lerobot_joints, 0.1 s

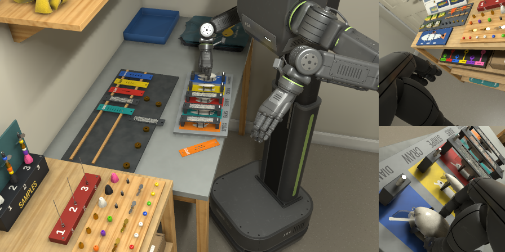R joints -58 17 27 120 69 -64 -86, 127 -316 856, -3 -6 -100, 53 85 -7, 17, tips 12 19 104, 12 57 106, 6 38 53, -9 36 47, -18 35 43. L joints 117 104 -102 136 -109 77 -137, 380 390 1207, 0 0 -100, -99 -17 0, 81, tips 13 10 103, 18 -89 104, 3 -90 105, -11 -90 102, -24 -88 86. Torso joints 875. Base. Camera 958 1016 1963, -35 -65 -67, -87 49 -2
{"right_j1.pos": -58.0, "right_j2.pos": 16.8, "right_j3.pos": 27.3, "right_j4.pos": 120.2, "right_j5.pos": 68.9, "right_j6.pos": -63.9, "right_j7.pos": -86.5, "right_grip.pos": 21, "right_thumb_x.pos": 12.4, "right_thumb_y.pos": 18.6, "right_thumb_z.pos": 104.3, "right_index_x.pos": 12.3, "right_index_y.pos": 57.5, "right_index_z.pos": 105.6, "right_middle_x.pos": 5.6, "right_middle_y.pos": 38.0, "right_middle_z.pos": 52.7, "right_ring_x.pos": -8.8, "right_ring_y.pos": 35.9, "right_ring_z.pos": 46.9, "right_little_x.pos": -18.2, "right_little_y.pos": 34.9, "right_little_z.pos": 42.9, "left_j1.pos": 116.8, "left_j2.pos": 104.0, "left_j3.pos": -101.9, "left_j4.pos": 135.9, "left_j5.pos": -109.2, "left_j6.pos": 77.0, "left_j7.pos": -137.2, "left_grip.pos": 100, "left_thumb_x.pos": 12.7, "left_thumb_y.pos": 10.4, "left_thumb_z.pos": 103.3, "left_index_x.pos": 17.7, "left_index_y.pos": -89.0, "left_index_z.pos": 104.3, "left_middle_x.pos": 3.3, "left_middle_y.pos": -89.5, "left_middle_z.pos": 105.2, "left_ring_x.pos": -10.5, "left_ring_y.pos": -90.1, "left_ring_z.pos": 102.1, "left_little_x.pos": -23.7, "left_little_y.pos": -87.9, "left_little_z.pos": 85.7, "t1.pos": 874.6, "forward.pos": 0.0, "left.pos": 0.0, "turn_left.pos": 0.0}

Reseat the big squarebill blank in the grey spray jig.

{"right_j1.pos": -57.7, "right_j2.pos": 17.1, "right_j3.pos": 27.2, "right_j4.pos": 120.1, "right_j5.pos": 68.6, "right_j6.pos": -64.2, "right_j7.pos": -85.9, "right_grip.pos": 3, "right_thumb_x.pos": 12.4, "right_thumb_y.pos": 19.5, "right_thumb_z.pos": 103.8, "right_index_x.pos": 12.8, "right_index_y.pos": 56.0, "right_index_z.pos": 105.1, "right_middle_x.pos": 5.6, "right_middle_y.pos": 38.0, "right_middle_z.pos": 52.7, "right_ring_x.pos": -9.0, "right_ring_y.pos": 36.2, "right_ring_z.pos": 46.6, "right_little_x.pos": -17.9, "right_little_y.pos": 34.9, "right_little_z.pos": 42.9, "left_j1.pos": 116.8, "left_j2.pos": 104.0, "left_j3.pos": -101.8, "left_j4.pos": 136.0, "left_j5.pos": -109.2, "left_j6.pos": 77.0, "left_j7.pos": -137.1, "left_grip.pos": 100, "left_thumb_x.pos": 12.7, "left_thumb_y.pos": 10.4, "left_thumb_z.pos": 103.3, "left_index_x.pos": 17.7, "left_index_y.pos": -89.0, "left_index_z.pos": 104.3, "left_middle_x.pos": 3.3, "left_middle_y.pos": -89.5, "left_middle_z.pos": 105.2, "left_ring_x.pos": -10.5, "left_ring_y.pos": -90.1, "left_ring_z.pos": 102.1, "left_little_x.pos": -23.7, "left_little_y.pos": -87.9, "left_little_z.pos": 85.7, "t1.pos": 874.5, "forward.pos": 0.1, "left.pos": 0.3, "turn_left.pos": 0.0}
